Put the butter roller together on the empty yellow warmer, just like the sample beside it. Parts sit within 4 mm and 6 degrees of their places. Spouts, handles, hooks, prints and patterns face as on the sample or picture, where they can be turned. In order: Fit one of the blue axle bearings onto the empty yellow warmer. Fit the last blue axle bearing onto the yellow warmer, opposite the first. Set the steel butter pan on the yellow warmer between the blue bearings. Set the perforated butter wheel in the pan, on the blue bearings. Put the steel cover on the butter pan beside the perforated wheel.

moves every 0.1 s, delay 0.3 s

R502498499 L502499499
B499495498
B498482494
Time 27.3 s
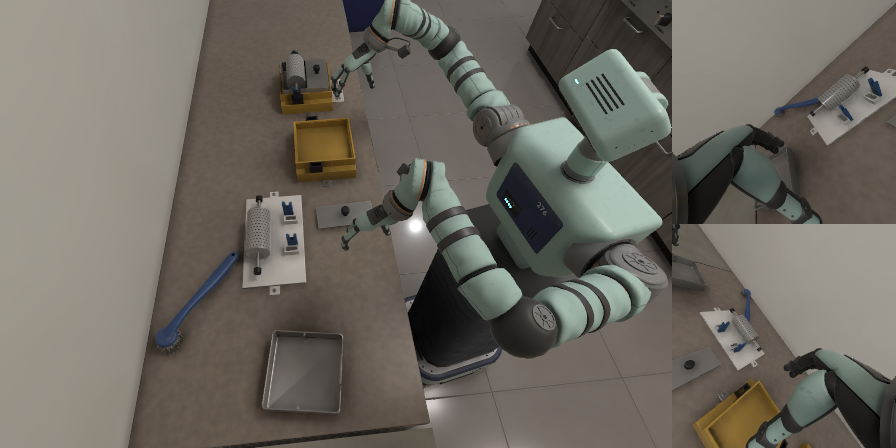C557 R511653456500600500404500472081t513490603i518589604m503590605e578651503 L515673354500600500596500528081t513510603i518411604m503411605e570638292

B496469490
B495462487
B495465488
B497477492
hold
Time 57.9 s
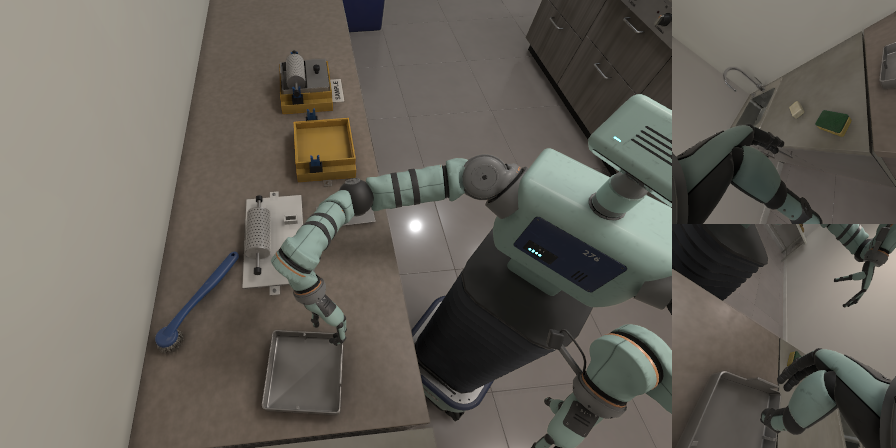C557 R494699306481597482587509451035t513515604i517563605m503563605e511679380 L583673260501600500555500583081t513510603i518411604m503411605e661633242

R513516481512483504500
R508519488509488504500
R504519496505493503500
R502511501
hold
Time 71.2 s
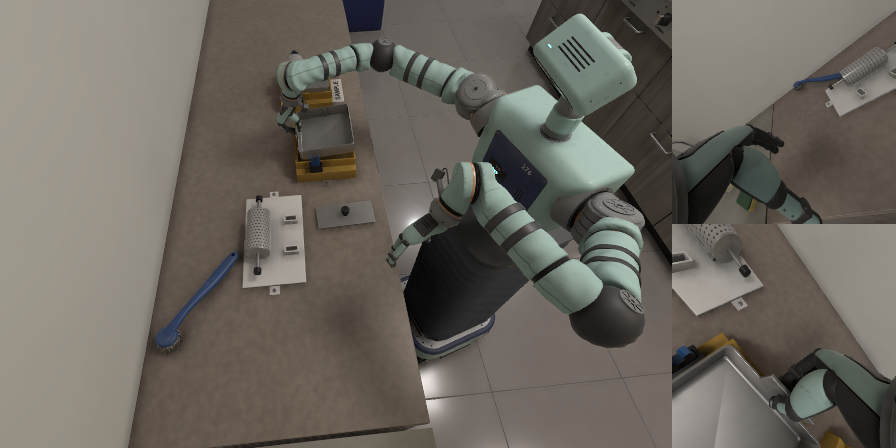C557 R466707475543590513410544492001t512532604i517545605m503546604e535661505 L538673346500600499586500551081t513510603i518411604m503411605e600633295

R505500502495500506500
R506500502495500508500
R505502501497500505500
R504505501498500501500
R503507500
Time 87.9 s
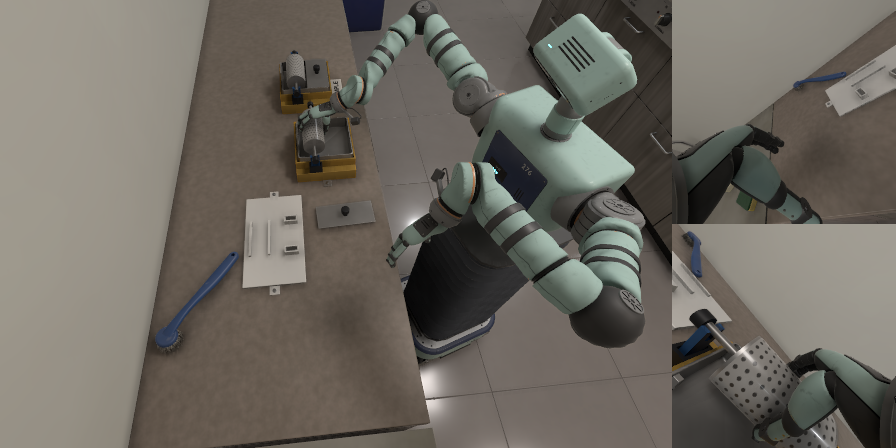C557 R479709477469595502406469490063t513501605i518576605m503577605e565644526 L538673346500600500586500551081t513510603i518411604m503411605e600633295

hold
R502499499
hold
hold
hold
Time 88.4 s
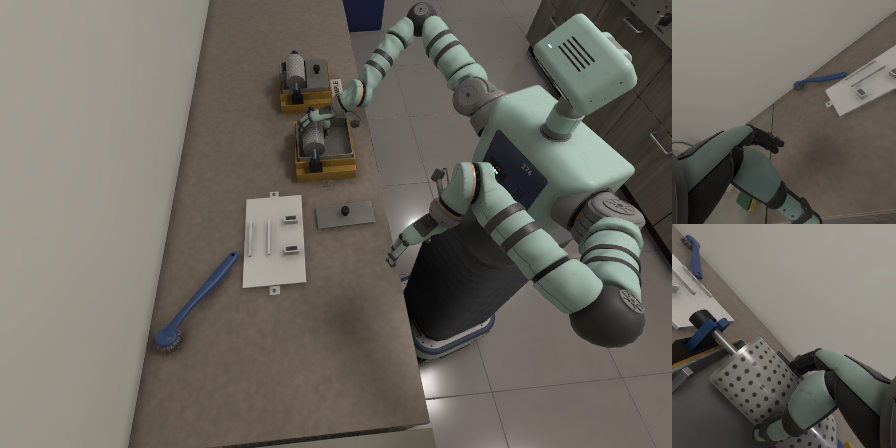C557 R479713477469595497405469491063t513501605i518576605m503577605e564646526 L538673346500600500586500551081t513510603i518411604m503411605e600633295

hold
R503497500
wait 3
R502498499t500514500i499491500m501496500
R502499499t501500500i500499500m500499500
Rt500499500i500501500m500501500
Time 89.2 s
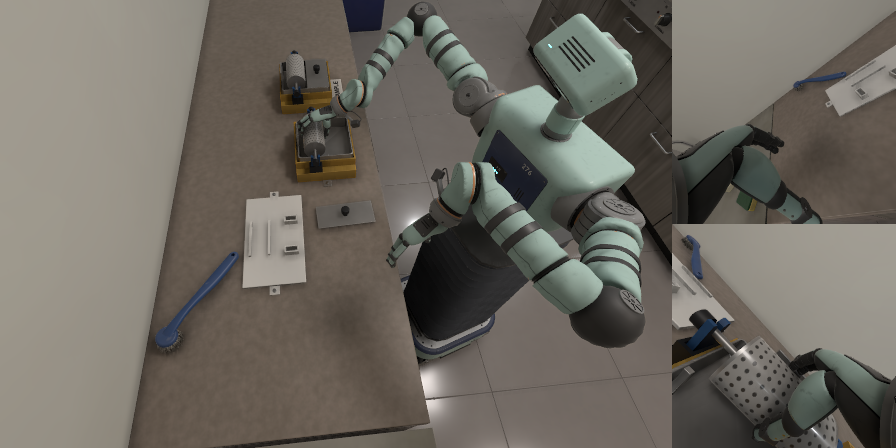C557 R480713477469595497405469491063t513501605i518576605m503577605e564645526 L538673346500600500586500551081t513510603i518411604m503411605e600633295

Rt500499500i500501500m500502500
Rt500499500i500502500m500502500
Rt500498500i500502500m500503500
Rt500496500i500506500m500505500
Rt500497500
Ri500503500
hold
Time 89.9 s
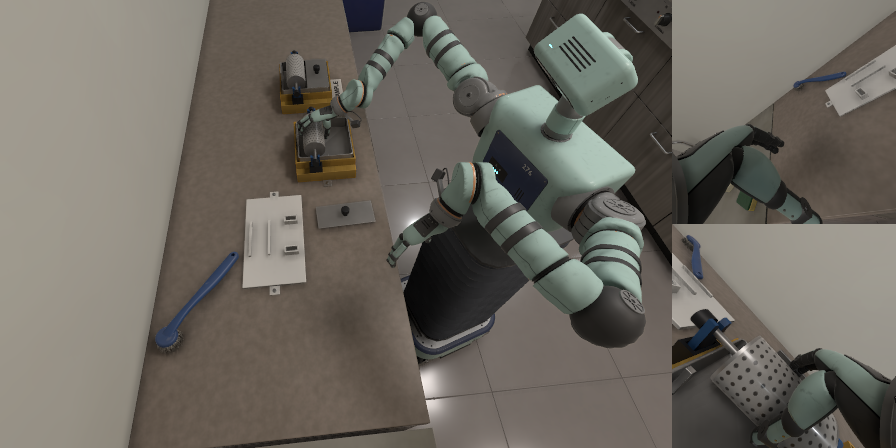C557 R480713477469595497405469491071t513497605i518580605m504581605e564646526 L538673346500600500586500551081t513510603i518411604m503411605e600633295

hold
Rm500501500
R501497500
hold
R504491500
R507481500
R511471499
R514462499
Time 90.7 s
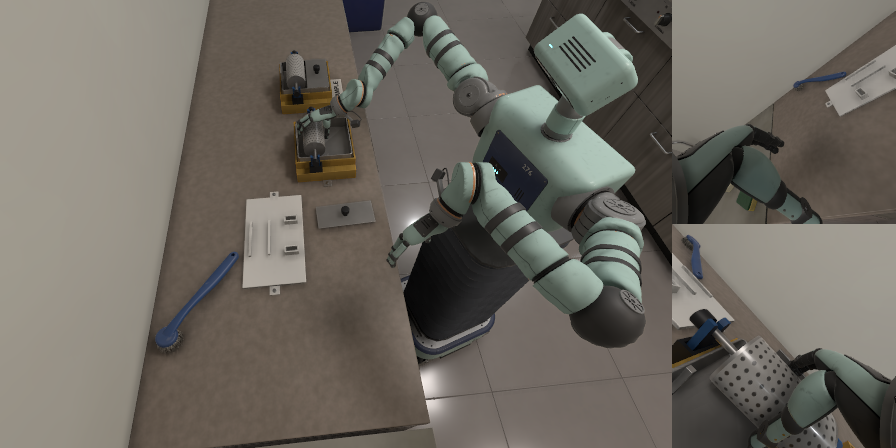C557 R480713477469595497405469491077t513495605i518585605m504584605e564646526 L538673346500600500586500551081t513510603i518411604m503411605e600633295

R516465491501493499500
R517476475503482498500
R515489465504475497500
R513498461505473496500
R512502460505472496500
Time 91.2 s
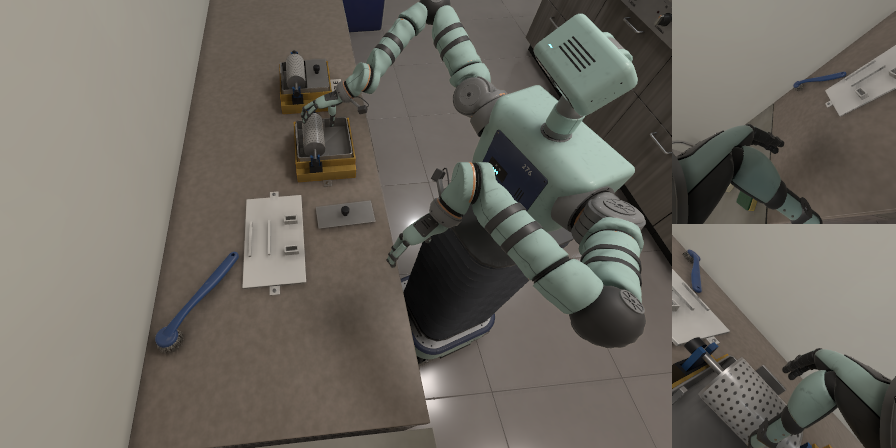C557 R485698476469595497406469487077t513495605i518585605m504584605e572636526 L538673346500600499586500551081t513510603i518411604m503411605e600633295

R512502459504471496500
R512501459504471496500
R513502460505472496500
R514502459505472496500e468525489
R513502459504472496500e466524484
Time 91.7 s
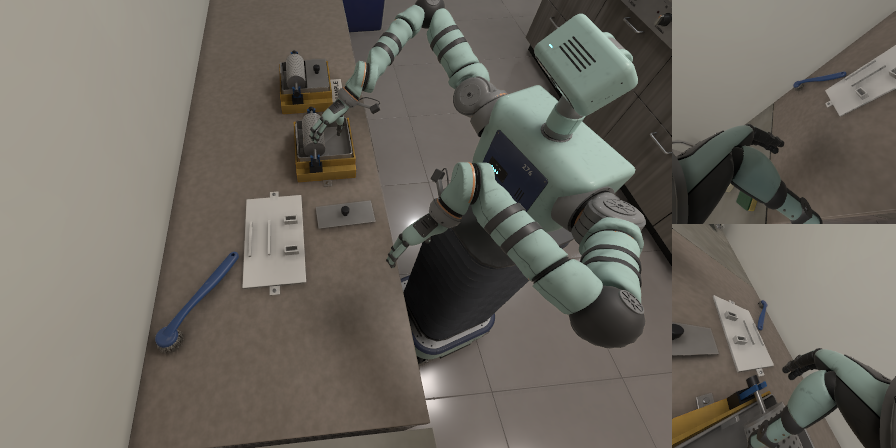C557 R492697455479597492423479440077t513495605i518585605m504584605e567640526 L538673346500600500586500551081t513510603i518411604m503411605e600634295

R513501459504472496500e465525480
R513502459505472496500e464525475
R513502459505472496500
R513501460504473496500
R512500465504476497500
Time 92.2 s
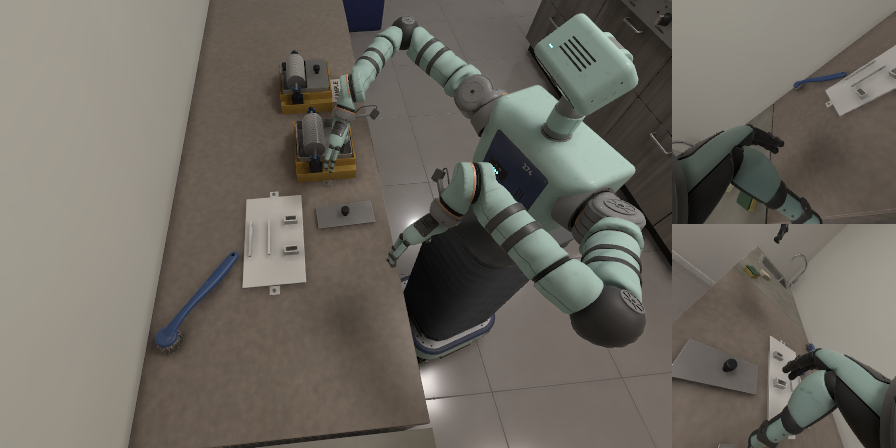C557 R499699433491599493463490407077t513495605i518585605m504584605e549654519 L538673346500600499586500551081t513510603i518411604m503411605e600633295

R510500472503481498500
R507500482502488498500
hold
hold
hold
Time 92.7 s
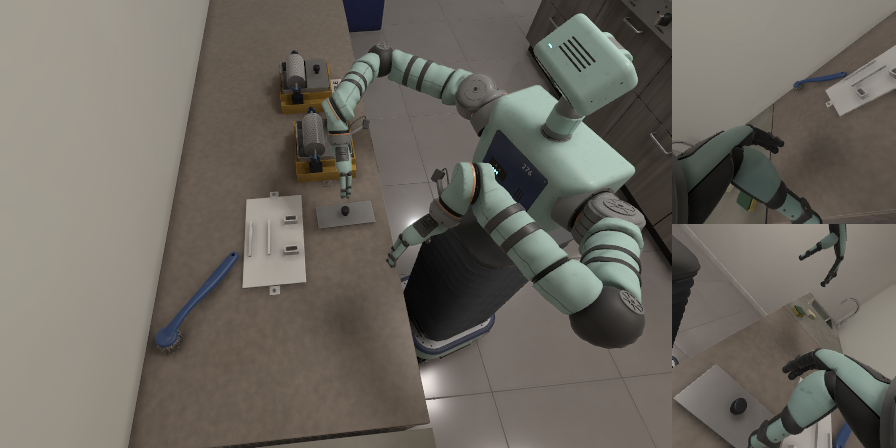C557 R505700413499600499510499400077t513495605i518585605m504584605e533664501 L538673345500600499586500551081t513510603i518411604m503411605e600633295

hold
hold
R500499500
hold
hold
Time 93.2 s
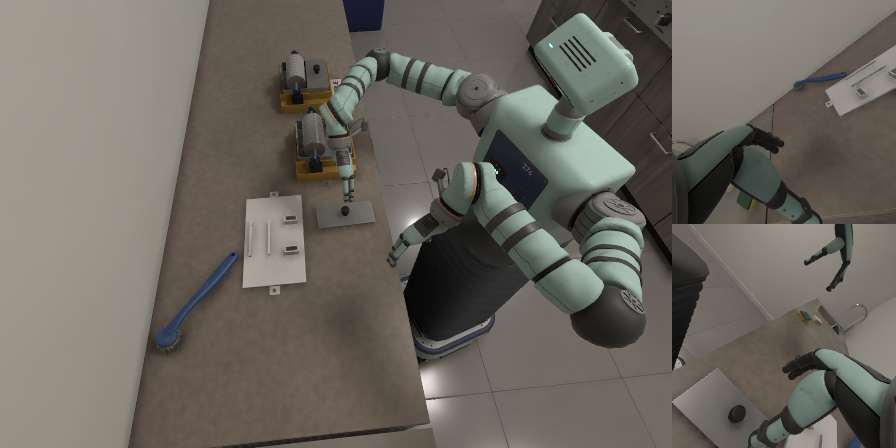C557 R505700412500600500514500401077t513495605i518585605m504584605e531664499 L538673346500600499586500551081t513510603i518411604m503411605e600633295

hold
R502509500t500505500i500494500m500495500
R502520499
R501527499500500501500t500504500i500495500m500495500
R501531499t500504500i500494500m500495500
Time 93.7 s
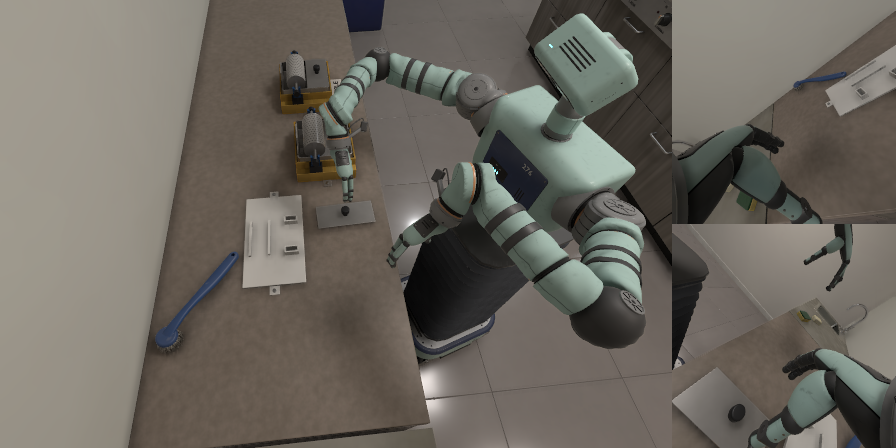C557 R505702412500600500513500401074t513496605i518583605m504583605e531665499 L538673346500600500586500551081t513510603i518411604m503411605e600633295

R501531499t500504500i500494500m500495500
R502529500t500504500i500494500m500495500
R502526500t500504500i500494500m500495500
R502522500t500504500i500494500m500495500
R501518500t500504500i500495500m500495500
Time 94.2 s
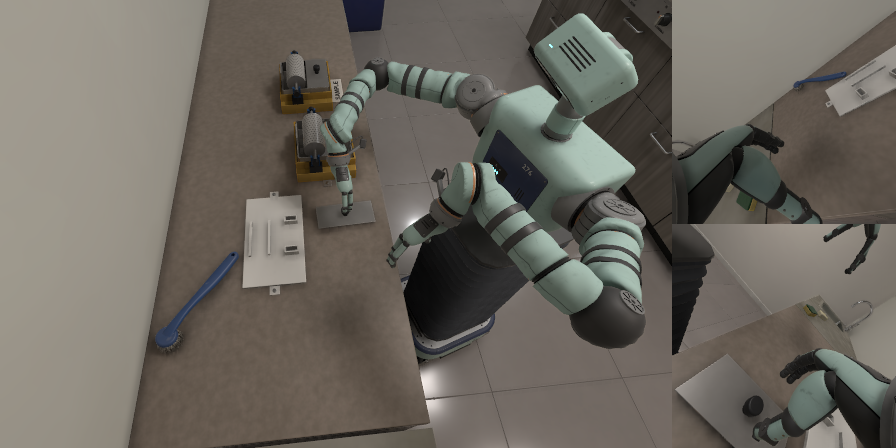C557 R505717411500600500513500401060t513502605i518574605m504576605e532672499 L538673346500600500586500551081t513510603i518411604m503411605e600633295

R501513500t500504500i500495500m500495500
R502506500t500504500i500495500m500495500
R502501500t500504500i500495500m500495500
Rt500504500i500495500m500495500
Rt500504500i500495500m500495500
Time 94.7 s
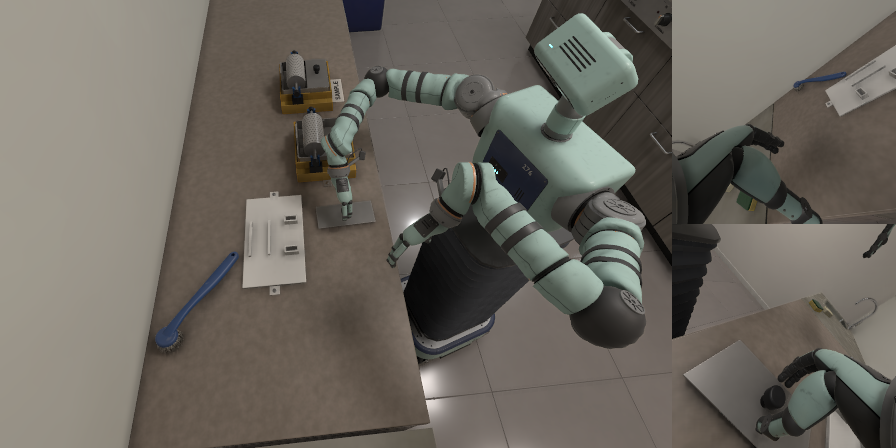C557 R505728411500600500514500401045t513508605i518564605m504567605e533679499 L538673346500600500586500551081t513510603i518411604m503411605e600633295

Rt500504500i500495500m500495500
Rt500505500i500495500m500495500
Rt500505500i500495500m500495500
Rt500505500i500495500m500495500
R501499500t500505500i500501500m500495500
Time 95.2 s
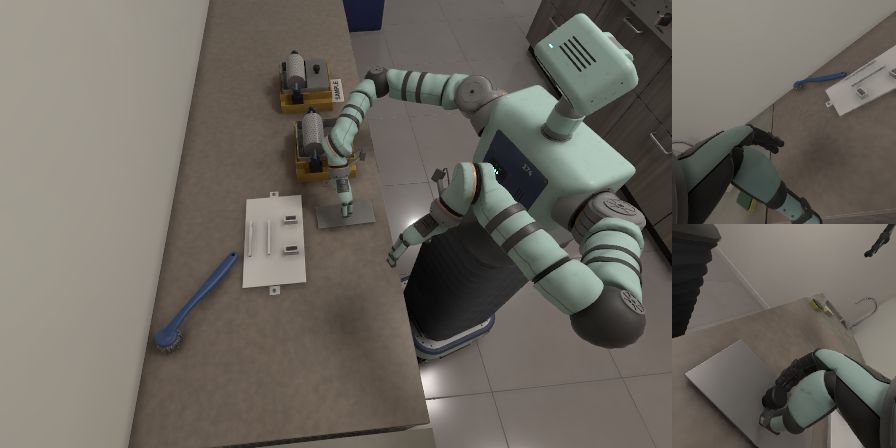C557 R505728411500600500513500401031t513514605i518557605m504559605e533679499 L538673346500600500586500551081t513510603i518411604m503411605e600633295

Rt500505500i500502500m500495500
Rt500506500m500495500
Rt500502500i500498500m500499500
Rt500506499i500495499m500498499
Rt500511497i500492498m500496498
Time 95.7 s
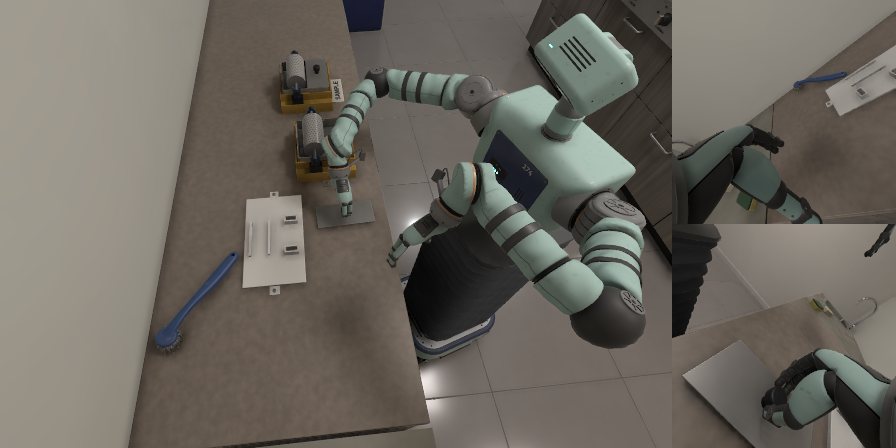C557 R505728411500600500513500401022t513520605i518556606m504553606e533679499 L538673346500600500586500551081t513510603i518411604m503411605e600633295

Rt501513496i500492497
Rt500508498i499496499
Ri499496499
R501497500
R501487500
R501474499
R502462499t500509498i500495499m500496498
R502453500t500511497i500494498
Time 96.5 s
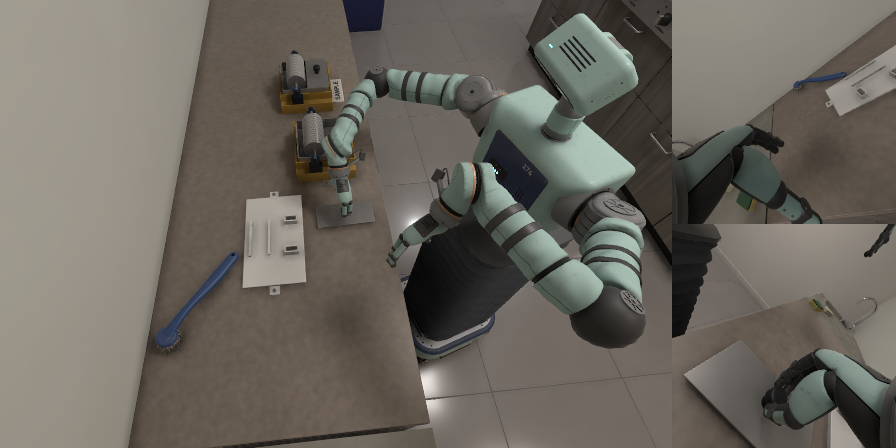C557 R505727412500600500513500401020t513521605i517554605m503553606e533678499 L538673346500600500586500551081t513510603i518411604m503411605e600633295

R502449503500502500500t500512497i500493498m500495498
R501449508500506500500
R501459519500513500500
R501472529500520500500
R502483534500523500500
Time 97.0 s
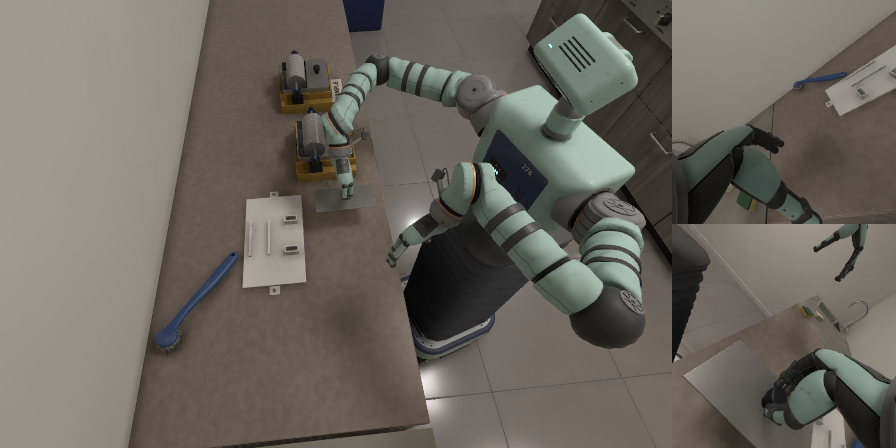C557 R505703413499600500509500400019t513522604i518553605m503553605e532665501 L538673345500600500586500551081t513510603i518411604m503411605e600633295

R501491536500524500500
R501495536500525500500
R501495535500525500500
R501495534500524499500
R501495534501524499500
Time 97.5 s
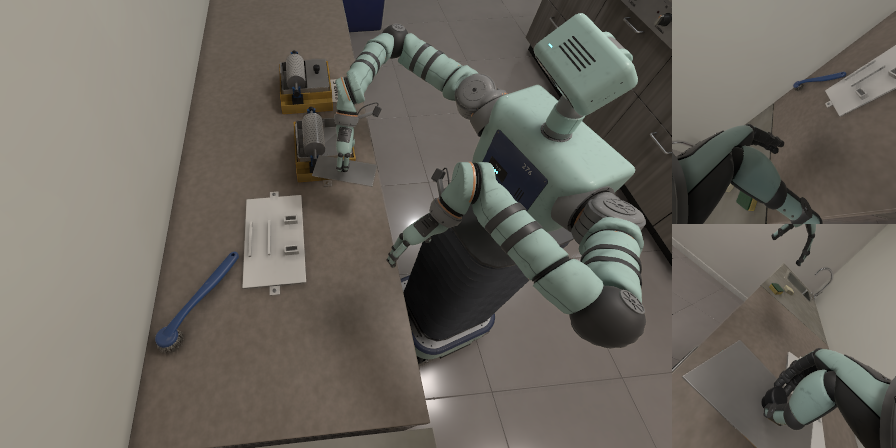C557 R505695432499600500466499406019t513522604i518553605m503553605e548653517 L538673346500600500586500551081t513510603i518411604m503411605e600633295

R501494535501524500500
R501494535501524500500
R502495535501524500500
R501495534500524500500
R501494534500524500500
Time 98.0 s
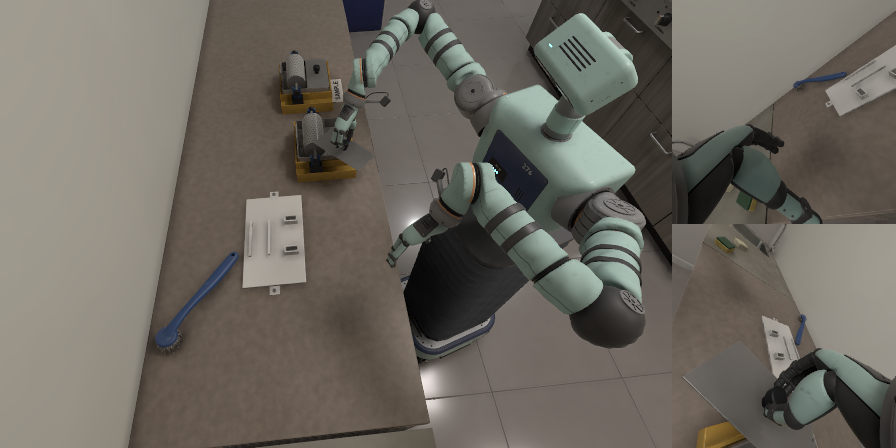C557 R505693451500600500427500431019t513522604i518553605m503553605e566640525 L538673346500600500586500551081t513510603i518411604m503411605e600633295

R501494535501525500500e524487501
R501495534501525500500e521490501
R501498533500523500500
R500509525501518500500
R500522515501511500500
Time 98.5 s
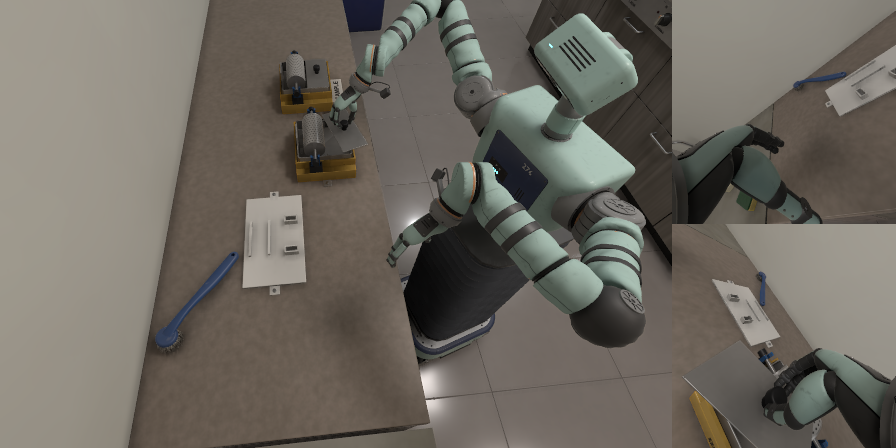C557 R505692471500600500404500472019t513522604i518553605m503553605e580631526 L538673346500600500586500551081t513510603i518411604m503411605e600634295

R499526507501505500500
R499523501
R501513499
hold
R503498499
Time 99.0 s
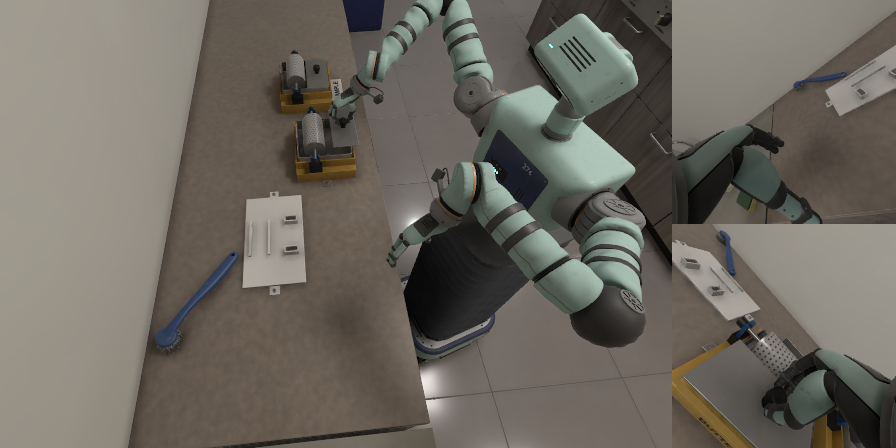C557 R504702479500600501400501491019t513522604i518553605m503553605e580631526 L538673346500600499586500551081t513510603i518411604m503411605e600634295

hold
hold
R498498499499501499500
R494500499499501498500
R492500499499501498500
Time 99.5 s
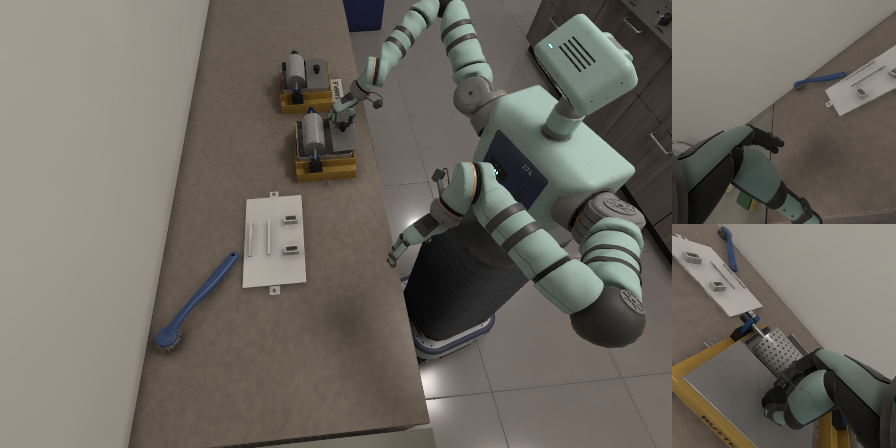C557 R504704479500600501400500490019t513522604i518553605m503553605e578632526 L538673346500600500586500551081t513510603i518411604m503411605e600633295

R493500499499501498500
R496502499500501498500
R499503499500500498500
R500501498t502511497i499494498m501494497
R500499497
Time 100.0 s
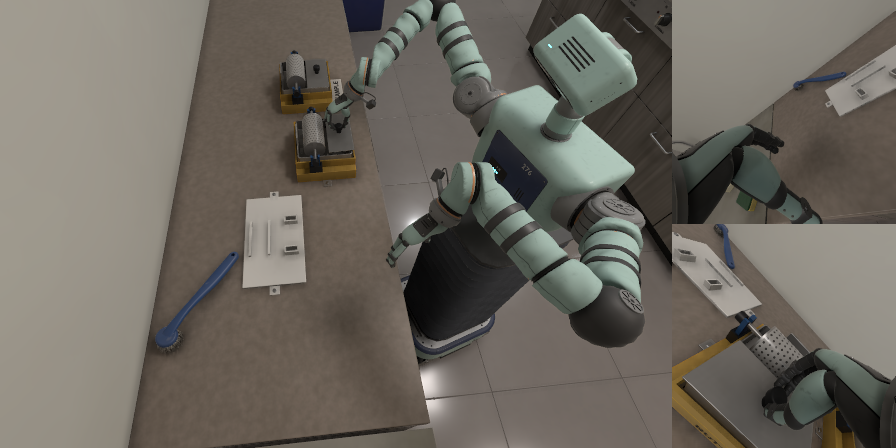C557 R500706479505600499400505492019t513522604i518553605m503553605e574635527 L538673346500600499586500551081t513510603i518411604m503411605e600633295

R500498498
R499498500500500502500
R501501501500501505500
R505504500500500506500
R505502499500500505500
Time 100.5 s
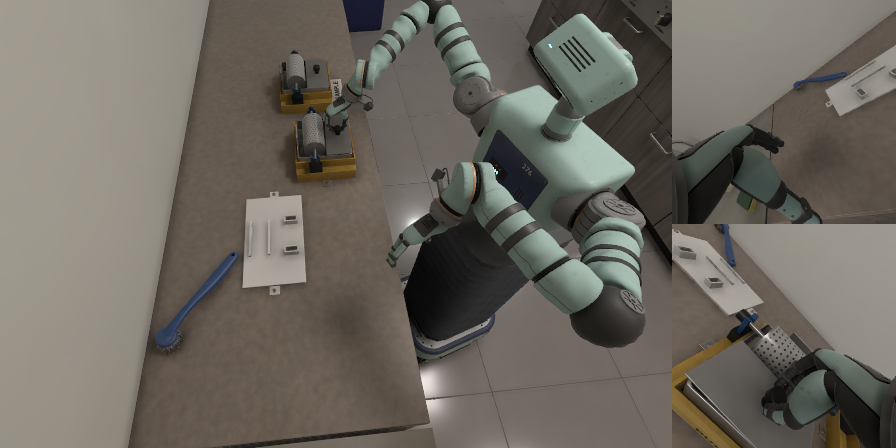C557 R499708478505600499400505492019t514521604i517553605m504553605e572636527 L538673346500600499586500551081t513510603i518411604m503411605e600633295

R504499499500500502500
hold
hold
R501499500t500509498i500495499m500496499
Rt500504499i500498499m500498499
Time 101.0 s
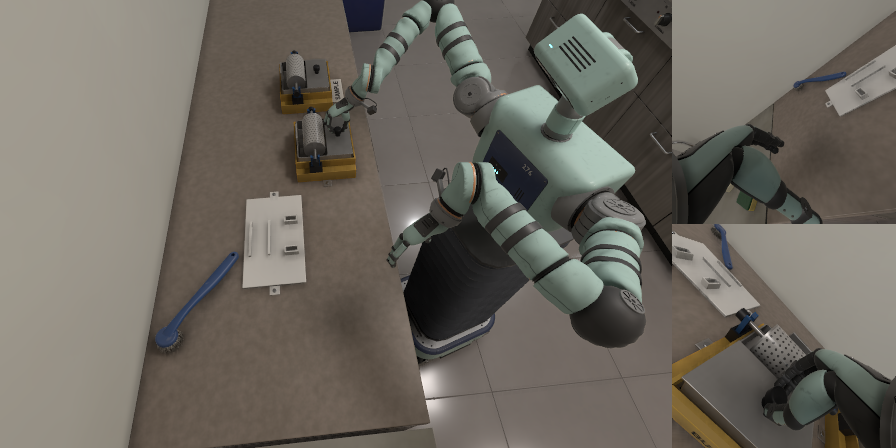C557 R499709478498600499400498492019t513521604i517553605m504553605e574635527 L538673346500600500586500551081t513510603i518411604m503411605e600633295

R502500499t500499500i500501500m500501500
Rt500499500i500501500m500501500
Rt500498500i500502500m500502500
R501499500t500498500i500502500m500502500
Rt500495500i500506500m500506500
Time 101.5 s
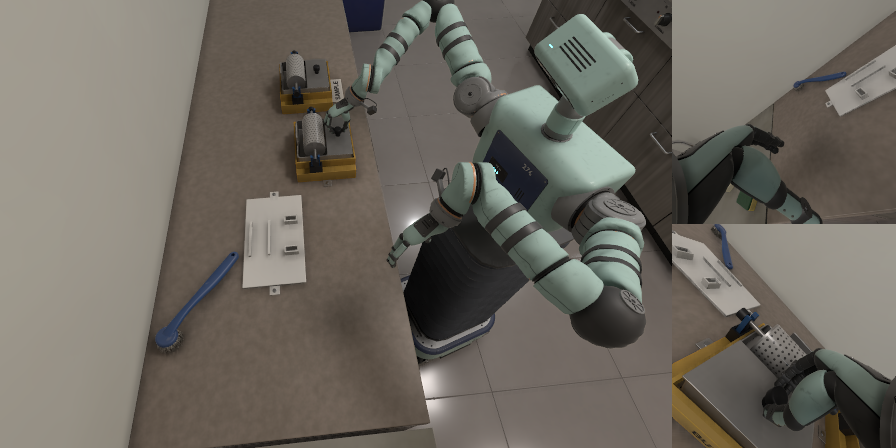C557 R500709478498600499400498492021t513520604i518554605m504554605e574635527 L538673346500600500586500551081t513510603i518411604m503411605e600633295

Rt500491500i500511500m500512500
Rt500486500i500515500m500516500
Rt500488500i500514500m500514500
Rm500509500
Rt500497500
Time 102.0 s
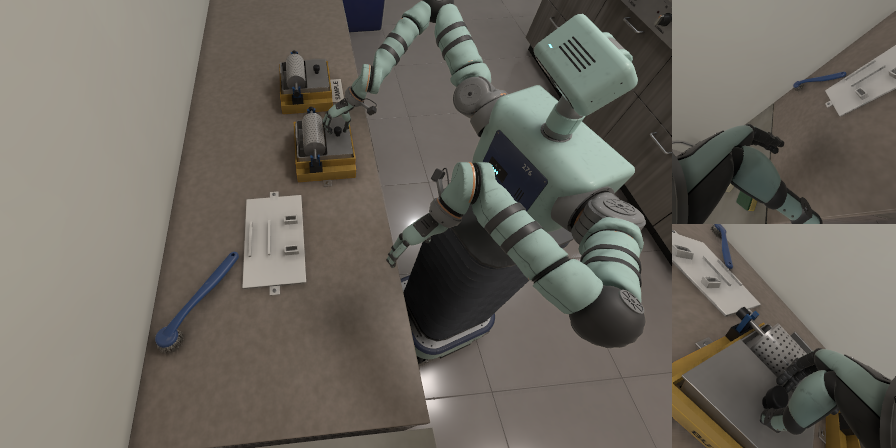C557 R499710478499600499400498492043t513511605i518566605m504566605e574635527 L538673346500600499586500551081t513510603i518411604m503411605e600633295

hold
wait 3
R501497499
hold
R502496499
R502487500
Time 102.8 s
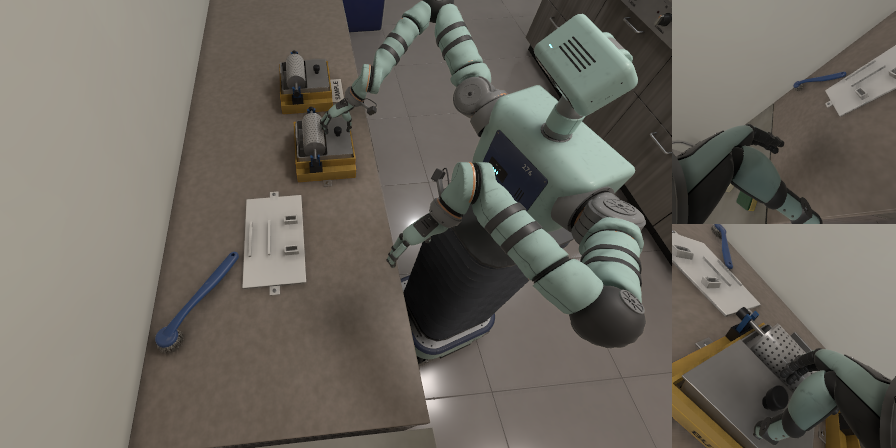C557 R499710478499600499400498492059t513503605i518575605m504575605e574635527 L538673346500600500586500551081t513510603i518411604m503411605e600633295

R502476500
R505465500
R510458500
R517458500e526486499
R522463501
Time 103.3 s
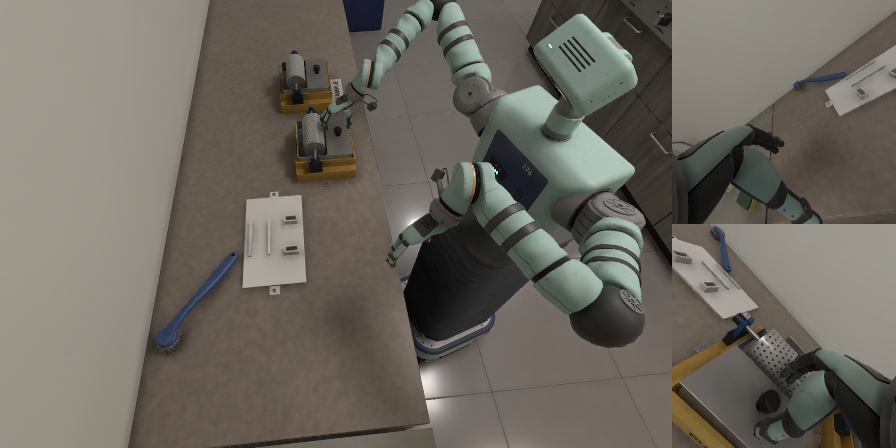C557 R499704478498600499400498492059t513503605i518575605m504575605e576633526 L538673346500600499586500551081t513510603i518411604m503411605e600633295

R518473501
R511483501
R505491500
hold
hold
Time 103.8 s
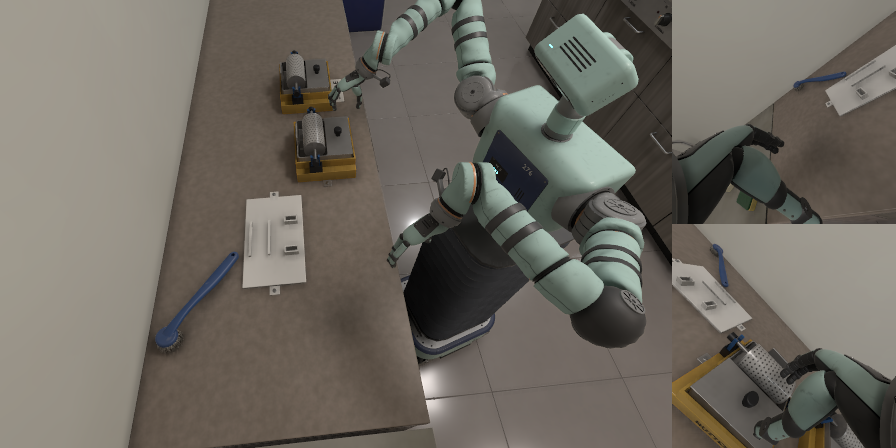C557 R508684479498600499400498492059t513503605i518575605m504575605e590625525 L539673346500600500586500551081t513510603i518411604m503411605e600634295

hold
hold
hold
hold
R503497499
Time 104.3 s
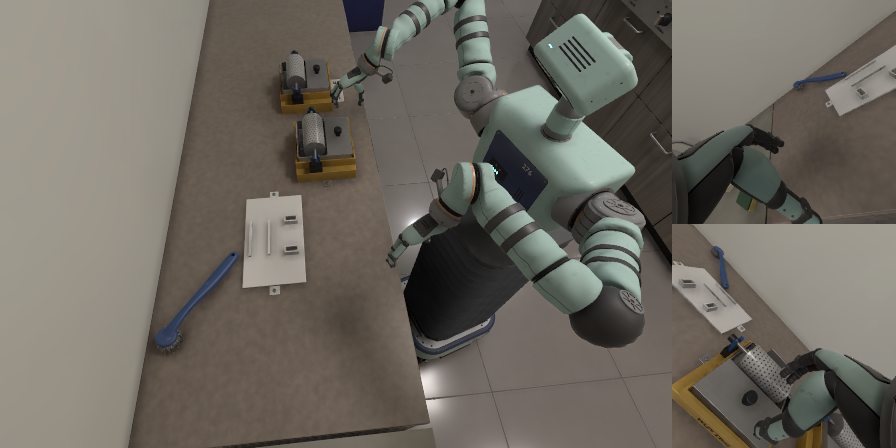C557 R508683479499600499400498492059t513503605i518575605m504575605e591625525 L538673346501600500586500551081t513510603i518411604m503411605e600634295

hold
hold
hold
hold
hold
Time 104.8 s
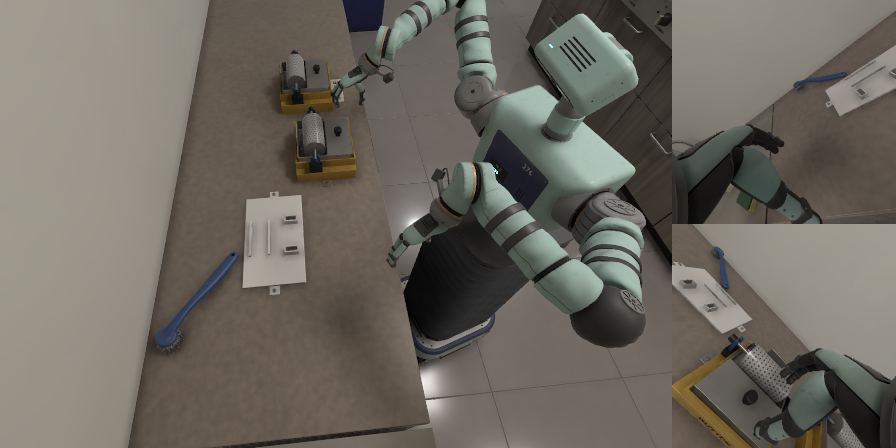C557 R509683479498600499400498492059t513503605i518575605m504575605e591625525 L538673346500600500586500551081t513510603i518411604m503411605e600634295

hold
hold
hold
hold
hold
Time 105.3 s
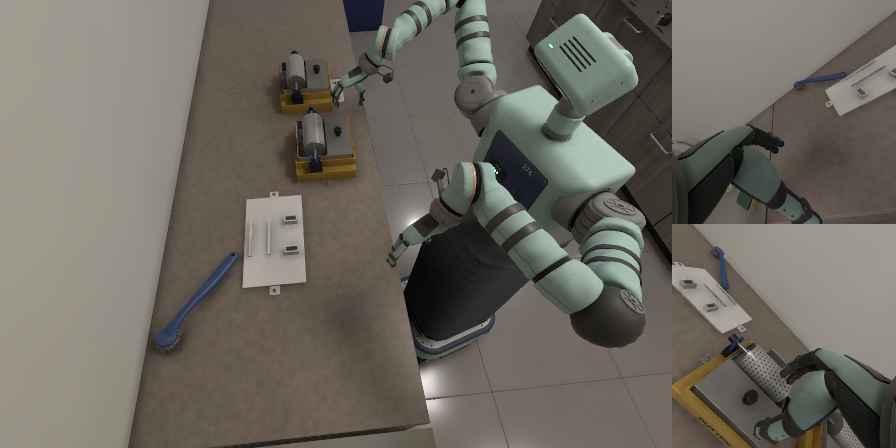C557 R509683479498600499400498492059t513503605i518575605m504575605e591625525 L538673346500600500586500551081t513510603i518411604m503411605e600634295

hold
hold
hold
hold
hold
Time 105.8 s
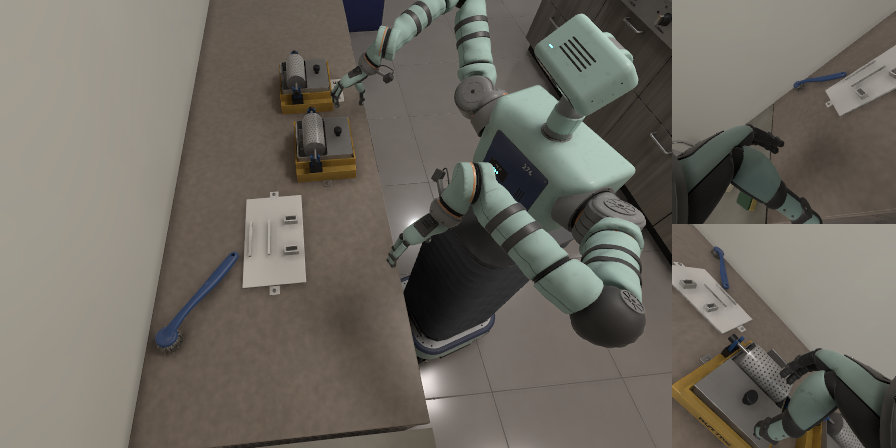C557 R509683479498600499400498492059t513503605i518575605m504575605e591625525 L538673346500600500586500551081t513510603i518411604m503411605e600634295

done
